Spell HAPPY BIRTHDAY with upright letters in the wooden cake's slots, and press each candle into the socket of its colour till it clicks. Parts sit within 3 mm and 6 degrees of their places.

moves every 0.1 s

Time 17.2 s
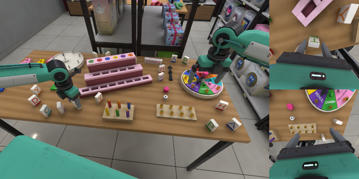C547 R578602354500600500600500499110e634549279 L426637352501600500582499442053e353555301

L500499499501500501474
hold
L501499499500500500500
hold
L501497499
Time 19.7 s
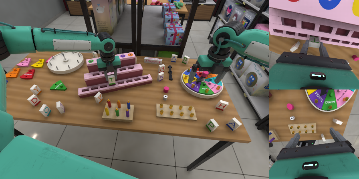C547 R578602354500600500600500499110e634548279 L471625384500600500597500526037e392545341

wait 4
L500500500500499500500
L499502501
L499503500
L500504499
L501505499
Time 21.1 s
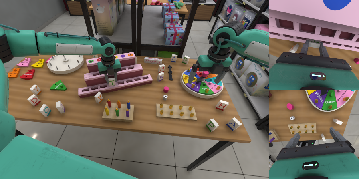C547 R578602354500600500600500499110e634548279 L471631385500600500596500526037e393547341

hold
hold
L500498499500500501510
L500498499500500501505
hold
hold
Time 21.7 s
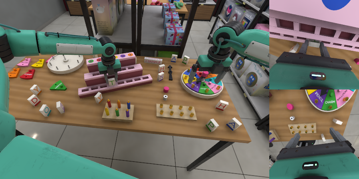C547 R578602354500600500600500499110e634548279 L471631385500600500596500526042e393547341

L500494499
L501484499e500492499
L499478495501497499500e497490497
L495479489500491500500
L489485483500484500500
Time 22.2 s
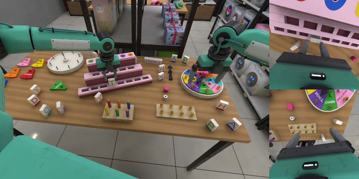C547 R578602354500600500600500499110e634548279 L470624383500600500595500532042e390543340

L484492476500476500500
L482498471500472500500
L481501469500472500500e479500484
L481503469501472500500
L482506470500472500500
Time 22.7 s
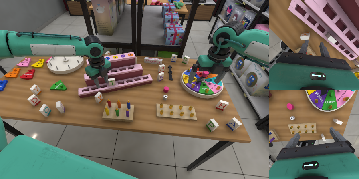C547 R578602354500600500600500499110e634548279 L460623369500600500568500573042e378543331

L485508475500477500500
L490510484500485500500
L495510491500492500500
L499508496
L500505498
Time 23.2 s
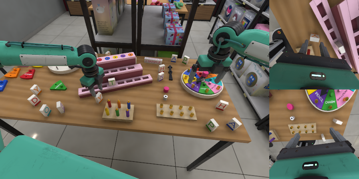C547 R578602354500600500600500499110e634548279 L455628361500600500547500588042e372547326

L501502499
hold
L500499499
L500499499
hold
hold
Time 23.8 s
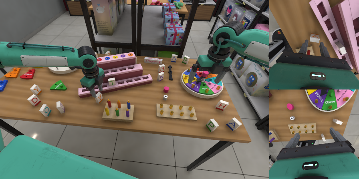C547 R578602354500600500600500499110e634548279 L455629361500600500548500588042e372547326

L500504499500500500512
L500508500
L500511500500501500500
L501513500
L501512499e505501505
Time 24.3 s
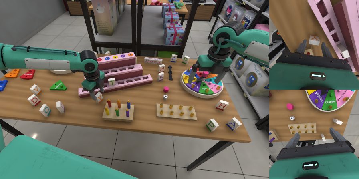C547 R578602354500600500600500499110e634548279 L455634362500600500548500588054e373549327

L500509499
L500504499
hold
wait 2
L500499499500500500474
hold
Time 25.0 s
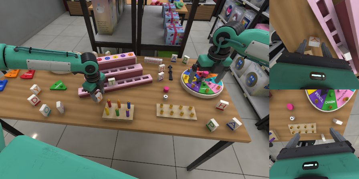C547 R578602354500600500600500499110e634548279 L455636362500600500548500588048e374549328

hold
hold
L501492499
L501481499500501500500
L507471502500505500500
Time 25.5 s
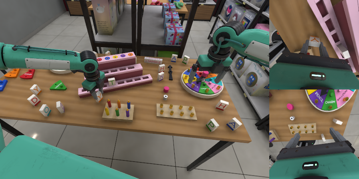C547 R578602354500600500600500499110e634548279 L455633362500600500549500587037e373548327

L517464508500510500500
L528464515500513501500e523484519
L537471520500514501500e534483526
L542480523500515500500e540486528
L544486524500515500500e542490527
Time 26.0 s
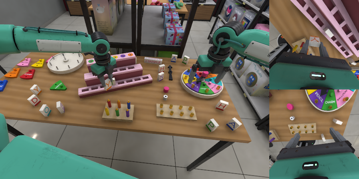C547 R578602354500600500600500499110e634548279 L470617370500600499568501573037e386540336

L544490524501515500500e544495526
L545494524501515500500e545499524
L545497525500515499500e547501522
L544499524500514500500e547502519
L544501525501514500500e549504517
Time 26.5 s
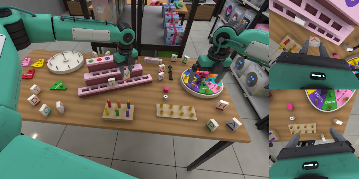C547 R578602354500600500600500499110e634548279 L495615383500600499586501552037e411539348

L544503524501515500500
L543505524501515500500
L541507523501514500500
L535509519500511499500
L525511514500506499500
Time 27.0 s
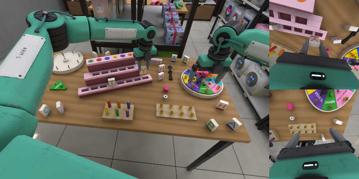C547 R578602354500600500600500499110e634548279 L517619396500600499596501528037e436544353

L513511508501502500500
R499499499 L504510502
L499508500e505503500
L498507499
hold
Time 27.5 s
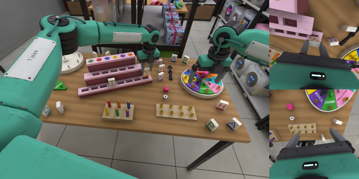C547 R578602354500600500600500499110e634548279 L521624398500600500596500526037e441547354

L500501499
hold
hold
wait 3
L498499499
hold
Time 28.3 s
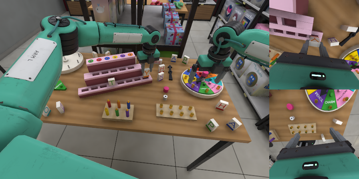C547 R578602354500600500600500499110e634548279 L521625398500600500596500526037e441547354

hold
hold
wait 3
L499501499500501500500
L499503499
L499505499
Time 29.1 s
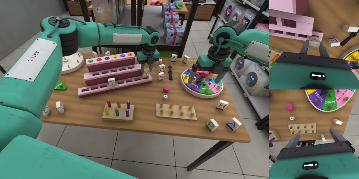C547 R578602354500600500600500499110e634548279 L521626398500600500597500526037e441548354

L499506499
L499508499
L499508499
L499508499
L500507499
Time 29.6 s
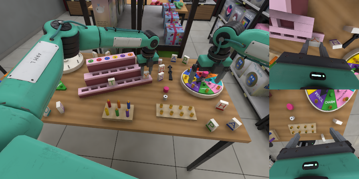C547 R578602354500600500600500499110e634548279 L520630398500600500597500526037e441551354

hold
hold
hold
L500499499
hold
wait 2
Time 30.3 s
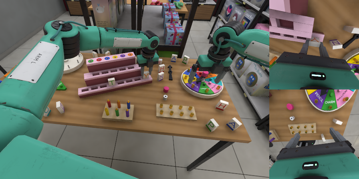C547 R578602354500600500600500499110e634548279 L521631398499600500597501526037e442551354

L499499499500500500510
L499499499500500500505
hold
L500499499
L500495499
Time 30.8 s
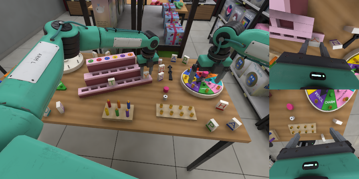C547 R578602354500600500600500499110e634548279 L520631398499600500597501526042e442551354

L500486499
L496479497500501499500
L488479493500503499500
L477482488500507500500
L465487483500513500500e463489495
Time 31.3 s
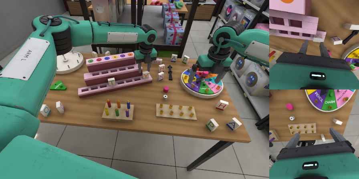C547 R578602354500600500600500499110e634548279 L517623396500600500597500522042e434546353

L455491478500517500500
L451494476499518501500
L450496475499519501500
L451498475499519500500
L451499475499519500500e453499481
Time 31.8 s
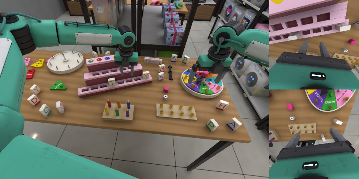C547 R578602354500600500600500499110e634548279 L490619384500600500599500487042e406544347

L450500475499519501500
L451500476499519501500
L451501475499520500500
L451501475500519500500
L451502475500519501500e458505467
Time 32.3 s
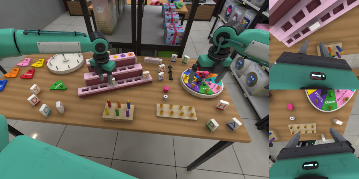C547 R578602354500600500600500499110e634548279 L463620372501600501588500452042e380545333

L451502475499519501500e461506465
L452502475499519500500e463509462
L453503475499519500500e466510460
L452503475499519501500
L452504475499519501500
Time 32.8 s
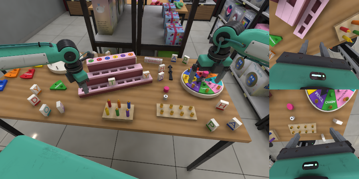C547 R578602354500600500600500499110e634548279 L436621360500600500565500424042e359550310

L453504475500518500500
L453506476500518500500
L456506477499517500500
L462507480499514501500
L474507485500507501500
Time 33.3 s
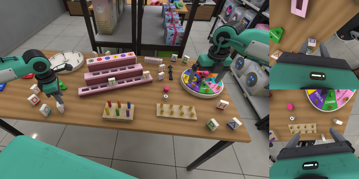C547 R578601354500600500600500499110e635548279 L412624349500600500538500408042e346559284

L484507491
L493506496
L499505498
L501503499
L501501499500500500500
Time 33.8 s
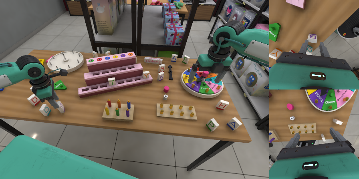C547 R578602354500600500600500499110e634548279 L408628347500600500537500407042e345560279

hold
hold
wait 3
L502499499
hold
hold
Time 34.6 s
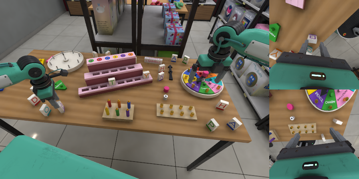C547 R578602354500600500600500499110e634548279 L408628347500600500537500407042e345560280

hold
L500503501500500500512
L499508503500499500500
L499512502
L499513500
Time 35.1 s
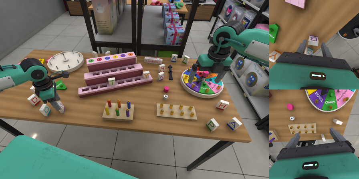C547 R578602354500600500600500499110e634548279 L408633348500600500538500407054e345559281

L500512499
L500509499
L500505499
hold
hold
L501498499
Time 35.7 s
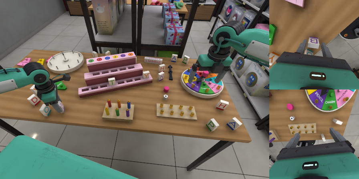C547 R578602354500600500600500499110e634548279 L407636348500600500538500407054e345559282

L501498499500500500474
hold
hold
hold
L500497499
L501488499501497500500
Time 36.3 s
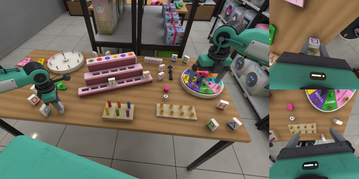C547 R578602354500600500600500499110e634548279 L407636348500600500538499407037e345559282

L502478500501493500500
L505472503500484500500
L509471507500476500500
L513474512500472501500
L516477516500471500500
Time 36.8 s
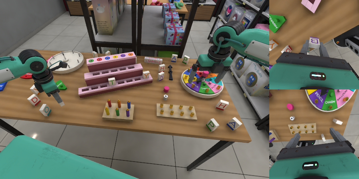C547 R579602354500600500600500499110e634548280 L411623351500600500566500425037e346558285

L519481518500471500500
L520484519500472500500
L521488521501471500500e514488532
L521491522501471500500e515487531
L521494522501471500500e517487531
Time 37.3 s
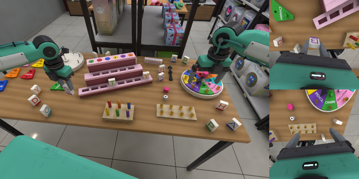C547 R578603354500600500600500499110e634549279 L422617362500600500595500470037e353554300

L521497521501472500500
L522500521501472500500
L521506520500472500500
L515512515501478500500
L510517509501485500500
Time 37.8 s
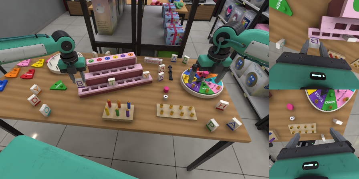C547 R578602354500600500600500499110e634548279 L432619373500600500598500520037e361549314

L504515503501492500500
L502511500
L500507499
L500505499
hold
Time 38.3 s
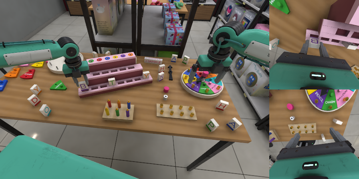C547 R578602354500600500600500499110e634548279 L433625374500600500596500527037e363551316

hold
hold
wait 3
L500499500
L500499502
L500500502
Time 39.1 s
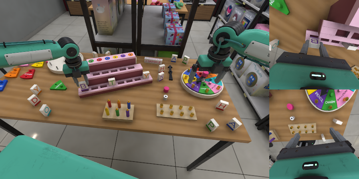C547 R578602354500600500600500499110e634548279 L433626375500600500596500526037e363551317

L500500501
L500501500
L500502499
L500505498
L501508498
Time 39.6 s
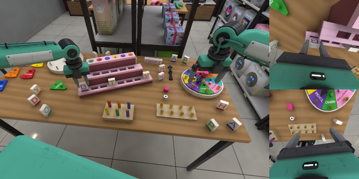C547 R578602354500600500600500499110e634548279 L433628376500600500596500526037e363551317

L501508499
L501508498
Le504499505
hold
hold
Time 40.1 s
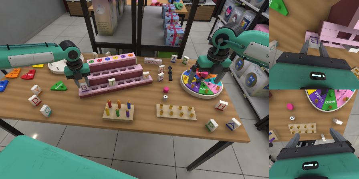C547 R578603354500600500600500499110e634549280 L433629376500600501596499526037e364551318

hold
L501501498
L501495498
L501492498
L501491498
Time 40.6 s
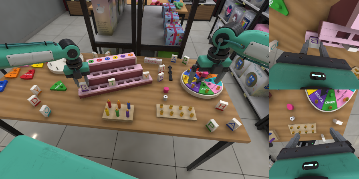C547 R578603354500600500600500499110e634549279 L433628375500600500596500526037e363551317

hold
hold
hold
hold
hold
L500499499
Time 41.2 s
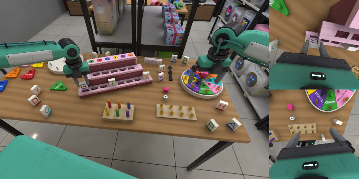C547 R578603354500600500600500499110e634549279 L433627376500600500596500526037e363551317

L499500499
L499502500
L500503499
L501505499
L501507499
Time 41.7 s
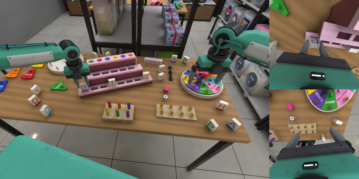C547 R578603354500600500600500499110e634549279 L433629376500600500596500526037e364551317

L501507499
L501506498
L500503498
L500500499
hold
hold
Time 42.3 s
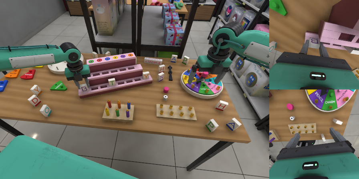C547 R578603354500600500600500499110e634549279 L433632376500600500596500526037e364552318

L501500499500500500510
L501500499500500500505
hold
hold
L500491499
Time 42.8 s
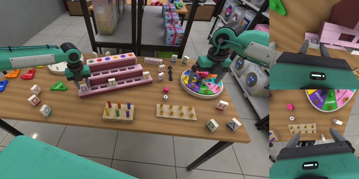C547 R578603354500600500600500499110e634549279 L433632376500600500596500526042e364552318

L500479499
L495469497500497500500
L485466493500492500500
L472470489500486500500
L459479486500483500500
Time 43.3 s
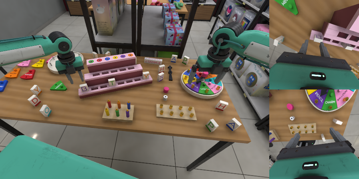C547 R578603354500600500600500499110e634549279 L426618374500600500593500537042e358551310

L451488484500481500500
L448494483500480500500
L448499482499481501500
L447503483499481501500e485514462
L448506483500481500500e489516463
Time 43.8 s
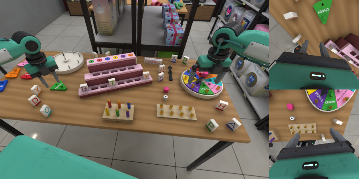C547 R578603354500600500600500499110e635549279 L401615367500600500576500565042e347557288

L448509483500480500500e491516464
L451513483500481501500
L454517485500482501500
L464518488500486500500
L478517492500492500500
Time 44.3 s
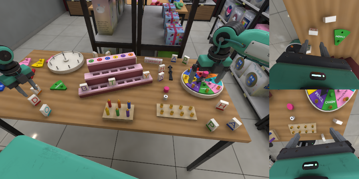C547 R579602354500600500600500499110e635548279 L372623360501600500547500588042e343563271

L489514495500496501500
L497510498
L500506499
L501503499
hold
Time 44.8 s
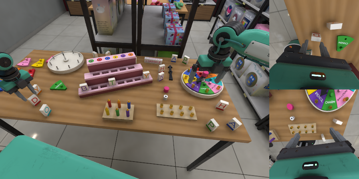C547 R579602354500600500600500499110e635548279 L369628359500600500544500590042e343563270

hold
hold
L499502503500498500512
L497506506501496500500
L497511504
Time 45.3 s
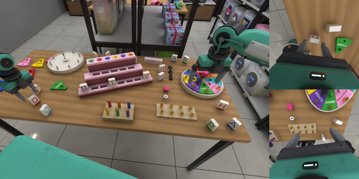C547 R579602354500600500600500499110e634548279 L368631361500600500541500591054e343562271

L499515501500499500500
L501514499e501501505
L501509499
L500504499
hold
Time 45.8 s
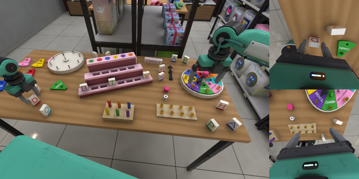C547 R579602354500600500600500499110e635548279 L368637361500600500540500592054e343562273

hold
hold
L501498498500500500474
hold
hold
hold
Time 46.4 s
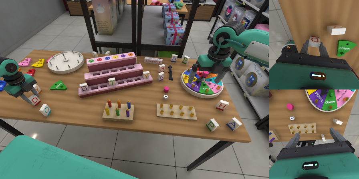C547 R579602354500600500600500499110e635548279 L368636361500600500540500591037e343562273

L501492499
L501480500
L506467501500503500500
L514457502500507500500
L523455505500509500500
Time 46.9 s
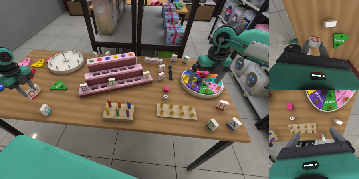C547 R579602354500600500600500499110e635548279 L372622362500600500546500589037e343562273

L533458508500509500500
L541466510500509500500
L546473512500510500500
L549480513500510500500
L551485513500510500500
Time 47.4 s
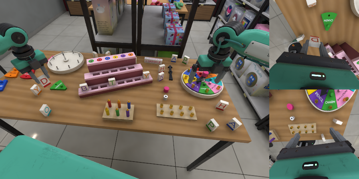C547 R579602354500600500600500499110e634548279 L396607368500600500562500579037e347557286

L551488513500510500500
L551491513500510500500
L552494513501509500500e520483539
L553496513501509500500e522482540
L552497513501510500500e525484540
